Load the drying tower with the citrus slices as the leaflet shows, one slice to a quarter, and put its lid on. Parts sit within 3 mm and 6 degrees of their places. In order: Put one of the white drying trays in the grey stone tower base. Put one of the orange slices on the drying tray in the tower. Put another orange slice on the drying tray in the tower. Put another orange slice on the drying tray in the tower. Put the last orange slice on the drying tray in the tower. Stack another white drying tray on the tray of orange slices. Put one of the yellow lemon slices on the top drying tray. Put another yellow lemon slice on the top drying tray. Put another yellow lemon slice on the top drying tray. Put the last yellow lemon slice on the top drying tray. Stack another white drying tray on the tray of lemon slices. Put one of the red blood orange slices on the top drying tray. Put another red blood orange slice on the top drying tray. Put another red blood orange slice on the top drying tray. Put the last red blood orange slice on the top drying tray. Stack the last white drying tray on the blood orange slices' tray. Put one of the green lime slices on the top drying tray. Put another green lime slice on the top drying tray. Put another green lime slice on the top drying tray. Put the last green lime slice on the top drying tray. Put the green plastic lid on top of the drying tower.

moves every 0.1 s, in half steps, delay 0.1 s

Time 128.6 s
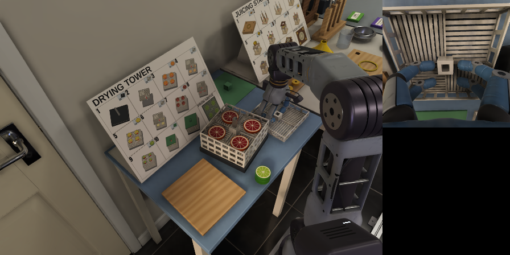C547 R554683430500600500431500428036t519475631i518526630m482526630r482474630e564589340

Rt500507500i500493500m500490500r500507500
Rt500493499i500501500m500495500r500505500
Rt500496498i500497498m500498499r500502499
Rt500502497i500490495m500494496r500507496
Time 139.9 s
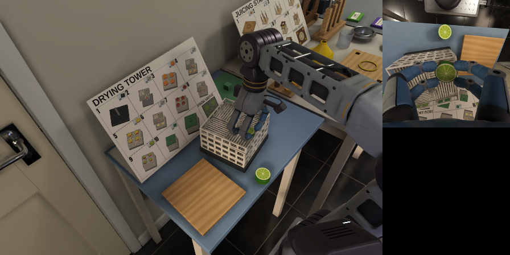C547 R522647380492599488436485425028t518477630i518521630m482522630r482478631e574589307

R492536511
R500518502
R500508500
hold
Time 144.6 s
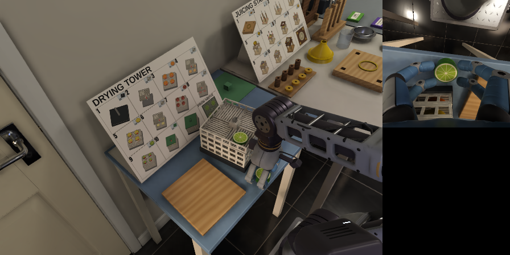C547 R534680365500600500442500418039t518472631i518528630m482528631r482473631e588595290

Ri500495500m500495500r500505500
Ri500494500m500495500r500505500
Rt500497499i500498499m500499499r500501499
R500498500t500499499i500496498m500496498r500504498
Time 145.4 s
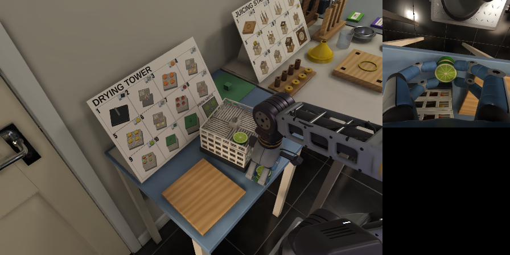C547 R534677365500600500442500418029t518476630i518521630m482522630r482477631e589595289

R498406502t500501500i500498499m500497499r500505498
R493400507498500500500i500497499
R478404523496498501500t500501499i500496498m500496498r500505498
R460420542493494503500t500502499r500506498
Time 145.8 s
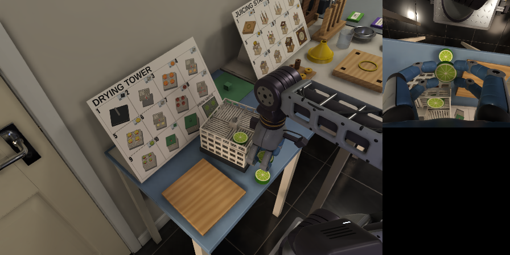C547 R533656366500600500442500418028t518476630i518521630m482522630r482477631e590595288

R443446561491492507500
R431470571490492508500
R424488578490492508500
R424494578490492508500
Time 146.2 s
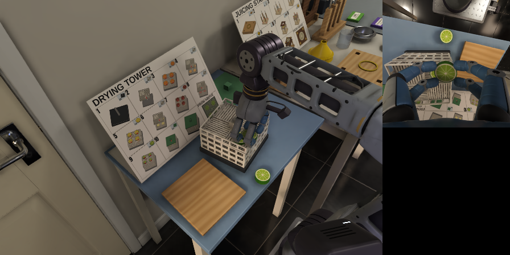C547 R521646377495600494447492416028t518476630i518521630m482522630r482477631e580590301

R423500580490492508500
R428506575490492508500
R441526561493494507500
R460544542495496505500
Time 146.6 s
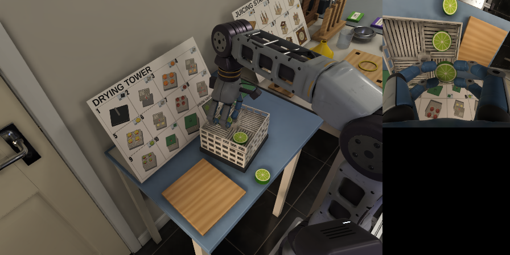C547 R507646391492599487451485414028t518476630i518521630m482522630r482477631e566588320

R480546521497498504500
R492536509t500501500i500498499m500497499r500504498
R500518502
R500508500
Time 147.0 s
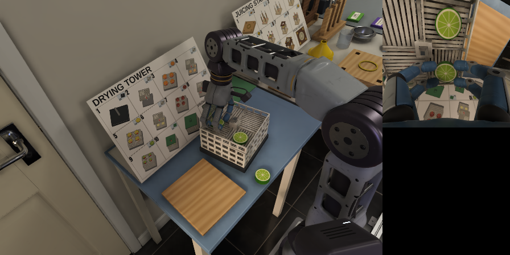C547 R502654396490598484454481413028t518476630i518521630m482522630r482477631e561588328

hold
hold
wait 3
R500506500i500499499m500499499r500502499
R500510498t500500499i500499500m500499500r500501500
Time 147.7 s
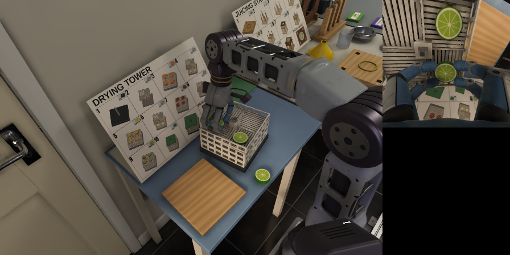C547 R502655396489598484454481413028t518476630i518521630m482522630r482477631e561588327

R500512498t500499500i500501500m500501500r500499500
R500508498
Rt500498500i500502500m500502500r500498500
Rt500497500i500504500m500503500r500497500
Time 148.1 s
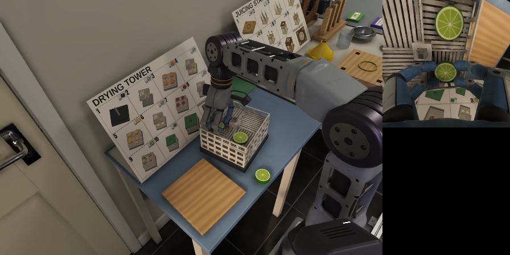C547 R502657396489598484454481413030t518476630i518521630m482522630r482477631e562588327

Rt500497500i500506500m500505500r500496500
hold
hold
R500482500
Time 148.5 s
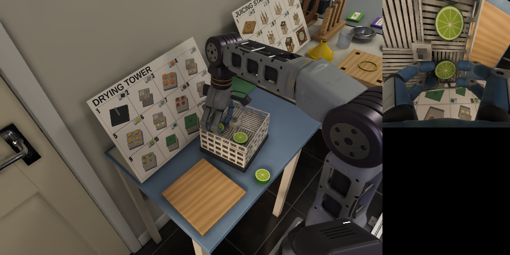C547 R502657396489598484454481413037t518473630i518526630m482526630r482473631e562588327

R503462496
R517442483502502500500
R534438467505504497500
R557456443509506493500
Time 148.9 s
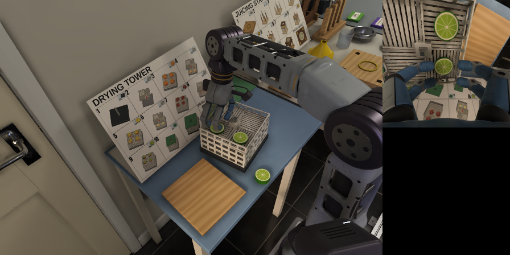C547 R503651395489598485453481414040t518472630i518528630m482528630r482472631e563588326

R571484427510508492500
R582502415510508492500
R581510417510508492500
R579522418510508490500
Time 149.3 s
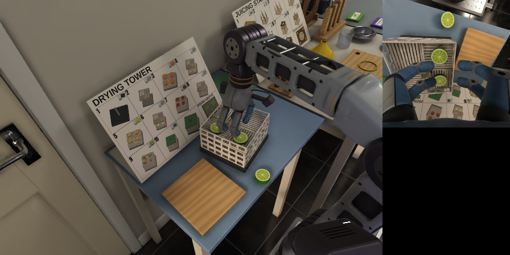C547 R516646382493599492448489415040t518472630i518528630m482528630r482472631e574589309

R574538424510508490500
R557566441508506491500
R539590460505504495500
R520598481
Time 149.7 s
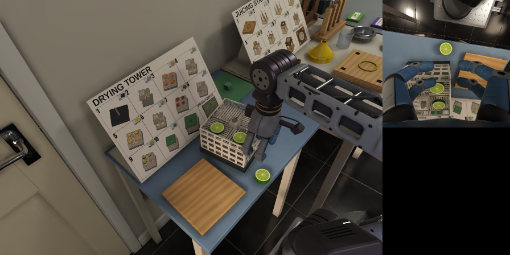C547 R531653367499600499443499418040t518472630i518528630m482528630r482472631e588594291

R508590491
R500570500
R500548500
R500522500
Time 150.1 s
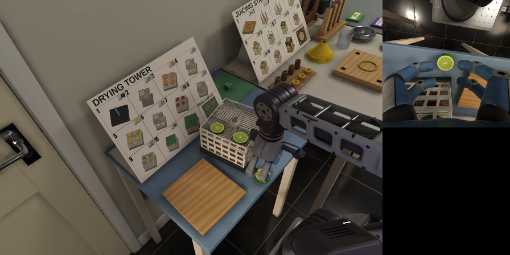C547 R534671365500600500443500418040t518472630i518528630m482528630r482472631e589595289

hold
hold
hold
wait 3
R500518502500502500500
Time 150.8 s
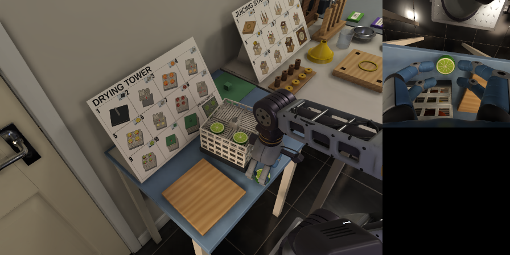C547 R534674365500600500443500418040t518472630i518528630m482528630r482472631e589595289

R499536504
R502540502
R502530500
R500516500
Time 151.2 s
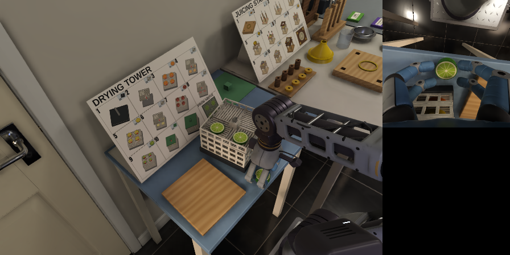C547 R534680365500600500442500418040t518472630i518528630m482528630r482472631e588595290

hold
hold
R500500500
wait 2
R500502500t500505500i500497500m500497500r500504499
Rt500507500i500493500m500493500r500505499
Ri500495500m500495500r500505499
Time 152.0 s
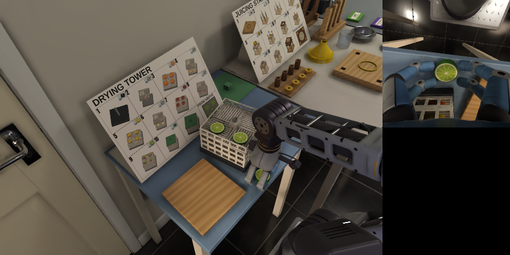C547 R534682365500600500442500418038t518473630i518527630m482527630r482473631e588594290

Ri500495500m500495500r500505500
Rt500497500i500495500m500500499r500505500
R500498500t500497500i500499499m500498499r500501500
R500486500t500500499i500496498m500495498r500504498
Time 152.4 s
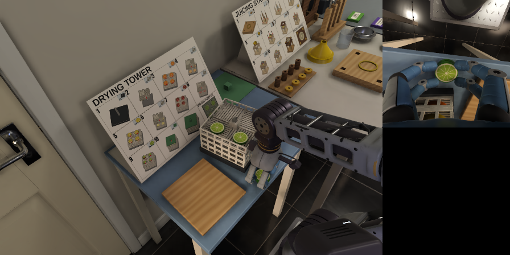C547 R534682365500600500442500418030t518476630i518522631m482523631r482477631e588594290

R500468500t500502499i500495497m500494498r500505497
R500442500
R500424500i500496499m500496499r500505498
R500408502t500501500i500497499m500498499r500503499
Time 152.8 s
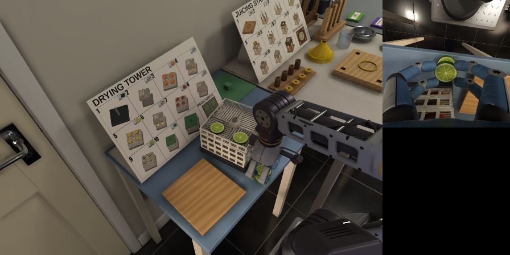C547 R534673365500600500442500418029t518476630i518521630m482522630r482477631e589595289

R497400508500500498500m500497499r500504499
R489402527502502498500t500502499r500505498
R480414547505504497500i500496499m500496499
R470438570507506495500i500496498
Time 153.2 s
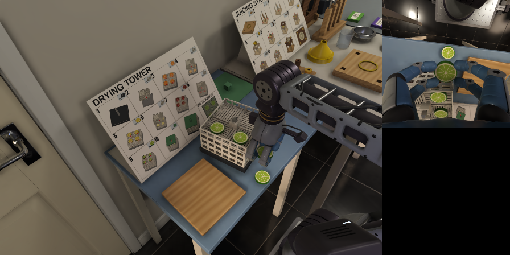C547 R533654368500600501441501419029t518476630i518521630m482522630r482477631e589595289

R463460585507506493500m500496498
R459476594509506493500
R459482598509506493500
R459484598511506496500
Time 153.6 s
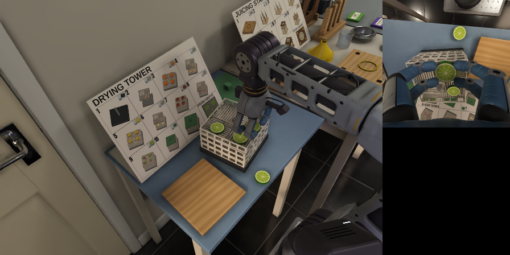C547 R526646383504600506439507421029t518476630i518521630m482521630r482477631e579590302

R459488598511508494500
R459498594511508494500
R460514590509506495500
R470536566509504497500
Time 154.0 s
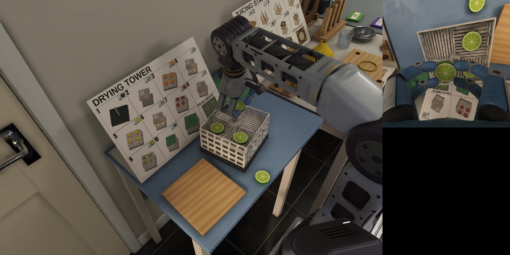C547 R517644405509599513435516426029t518476630i518521630m482521630r482477631e568588318

R483554542
R493552517504502499500
R497540508
hold
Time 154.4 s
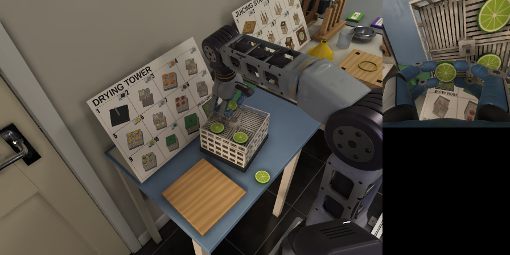C547 R514654413511598516434519428029t518476630i518521630m482521630r482477631e562588326

R500508500
hold
hold
hold
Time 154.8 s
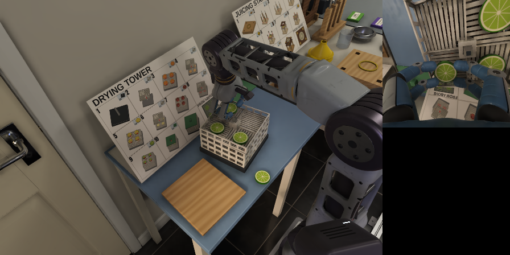C547 R513656413511598516434519428029t518476630i518521630m482521630r482477631e562588326

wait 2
R498504500t500501499i500498499m500498499r500502499
R498508500t500499500i500499500m500499500r500501500
R498510500i500501500m500501500r500499500
R500508500t500499500r500499500
Rt500499500i500502500m500502500r500498500
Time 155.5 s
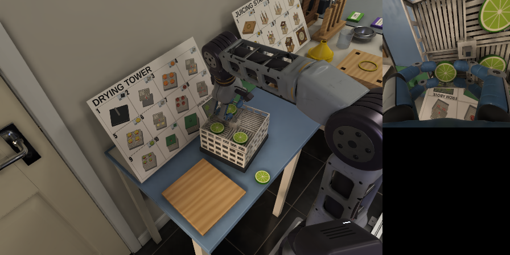C547 R513657413511598516434519428029t518475630i518521630m482521630r482477631e562588326

Rt500498500i500504500m500503500r500497500
Rt500497500i500505500m500505500r500496499
Rr500497500
Rt500499501
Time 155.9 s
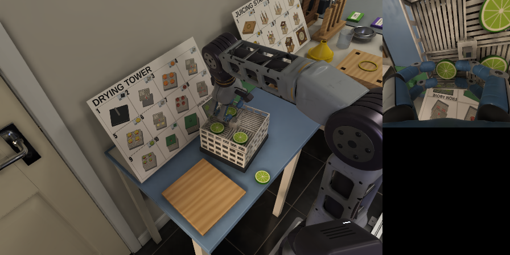C547 R513657413511598516434519428035t518473630i518525630m482524630r482474631e562588326

R500490500i500502500
R500474498498500500500
R504456489
R511440473498498502500
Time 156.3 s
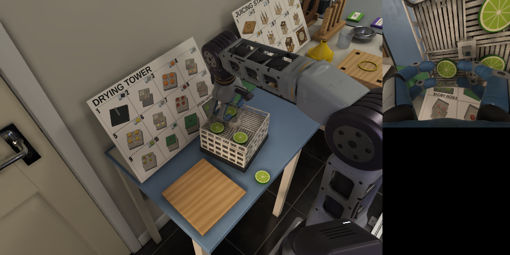C547 R513655413511598516434519428039t518472631i518527630m482527630r482473631e562588326

R523444449495496503500
R534470423491494505500
R543494404489492506500
R544508398489492506500
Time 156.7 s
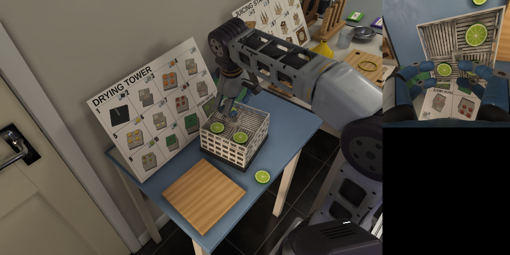C547 R516646406509599514435516426039t518472631i518528630m482527630r482473631e568588318

R544512398489492506500
R544514398489492506500
R544522400489492506500
R541536406489494504500
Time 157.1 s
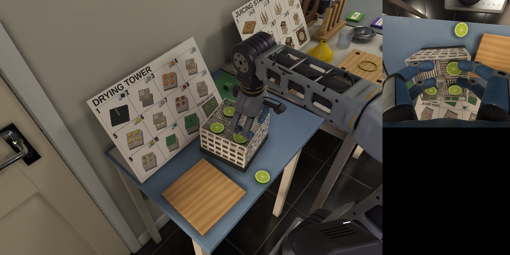C547 R526648383504600506439507421039t518472631i518528630m482527630r482473631e580590302

R534560423491494503500
R524582445493496503500
R513596470
R506592489
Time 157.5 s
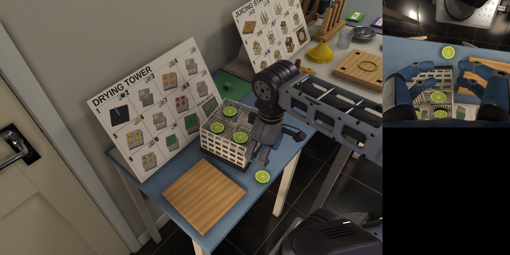C547 R533656368501600501442502418039t518472631i518528630m482527630r482473631e589595289

R500574498
R500554502
R500532500
hold
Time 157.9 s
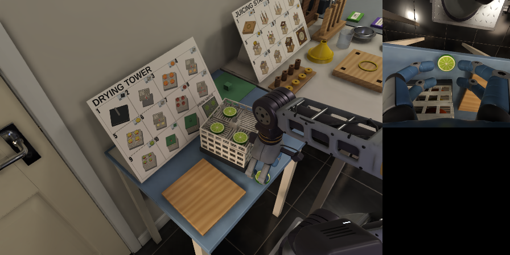C547 R534674365500600500442500418039t518472631i518528630m482527630r482473631e589595289

hold
hold
hold
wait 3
R498520500
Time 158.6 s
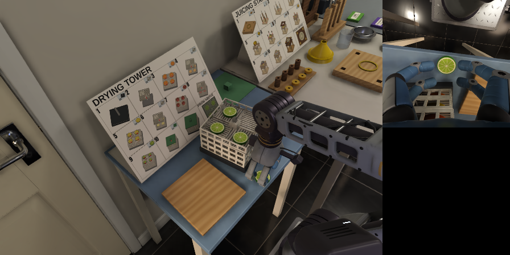C547 R534676365500600500442500418039t518472631i518528630m482527630r482473631e589595289

R498536500
R500540500
R500530498
R500516500
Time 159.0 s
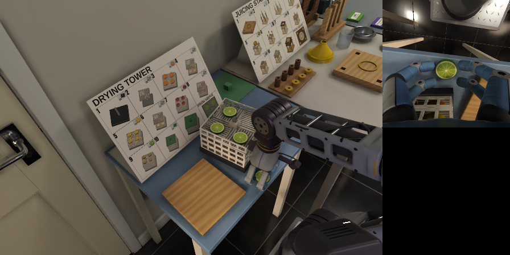C547 R534682365500600500442500418039t518472631i518528630m482527630r482473631e588594291

hold
R500500500
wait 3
Rt500504500i500497501m500497501r500504500
R500502500t500506500i500493501m500496501r500505500
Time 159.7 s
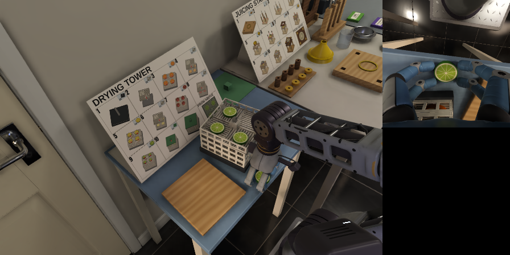C547 R534683365500600500442500418039t518473631i518528630m482527630r482473631e588594291

Ri500495500m500495500r500505500
Ri500495500m500495500r500505500
Rt500497500i500495500m500499500r500505500
R500496500t500499499i500497499m500497499r500503499
R500484500t500501498i500494497m500494497r500506497
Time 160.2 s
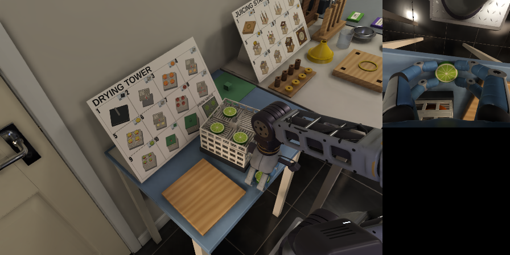C547 R534684365500600500442500418029t518477631i518522631m482523631r482477631e588594291

R500464500
R500438500
R500418500i500496498
R500402500
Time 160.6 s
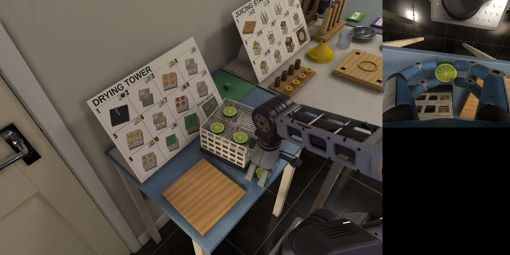C547 R534677365500600500442500418028t518477630i518521630m482522630r482477631e589595290

R499394506500498500500
R498398526502496498500
R495410550505496495500
R493440578508494491500
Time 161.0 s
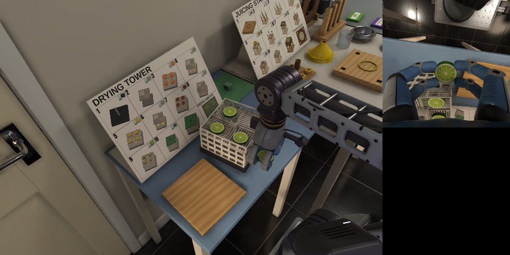C547 R534656367500600501443501418028t518477630i518521630m482522630r482477631e589595289

R489470598512490490500
R487494609514488488500
R489504610514490488500
R489518598512492490500
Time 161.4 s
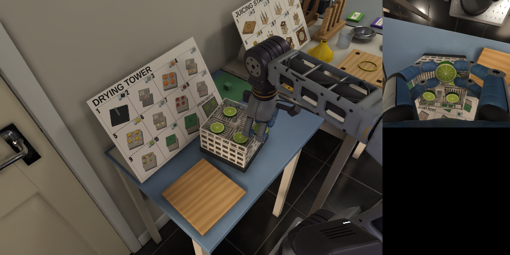C547 R532648382505600507448509415028t518477630i518521630m482522630r482477631e580591300

R493528578509492493500
R496534546507494495500
R499532520
R499520504
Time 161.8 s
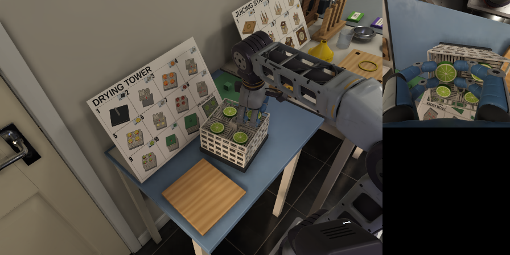C547 R530653401511598514454518413028t518477630i518521630m482522630r482477631e572588310

hold
hold
hold
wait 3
R500506500t500501500i500498499m500498499r500503499
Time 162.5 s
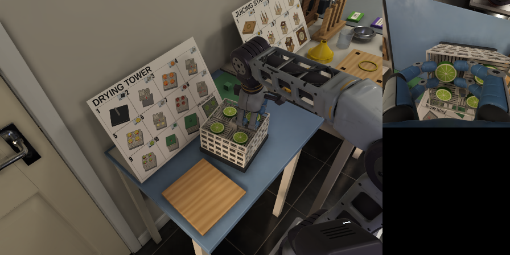C547 R530655401511598515454519413028t518477630i518521630m482522630r482477631e572588310

R500510500t500501500i500499500m500499500r500501500
R500512500t500499500i500501500m500501500r500499500
R500508498
Rt500498500i500502500m500502500r500498500
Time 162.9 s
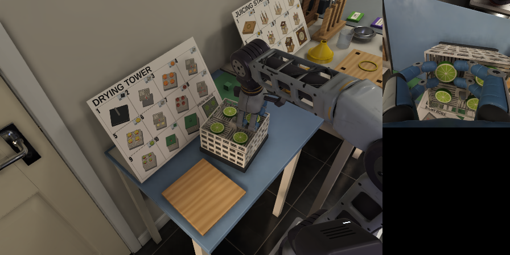C547 R530657401511598515454519413029t518476630i518521630m482522630r482477631e572588310

Rt500498500i500503500m500503500r500497500
Rt500496500i500506500m500504500r500496499
Rt500497500
Rt500499501
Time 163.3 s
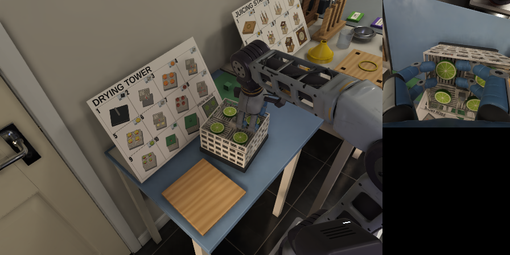C547 R530657401511598515454519413034t518474630i518524631m482525630r482474631e572588310

R500492500t500499501i500502500m500502500
R500476502i500502500m500502500r500498500
R496454511500502502500t500499500
R493436529500504502500
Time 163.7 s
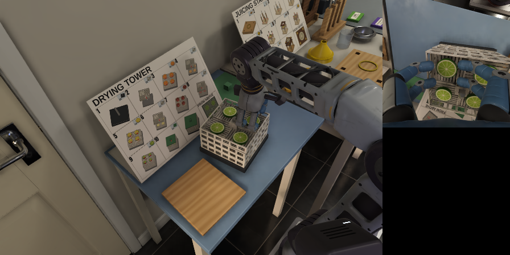C547 R530654401511598515454519413041t518472631i518528631m482528630r482472630e572588310

R488442555498506502500
R483464584495508503500
R478488606493510505500
R476500614495512505500
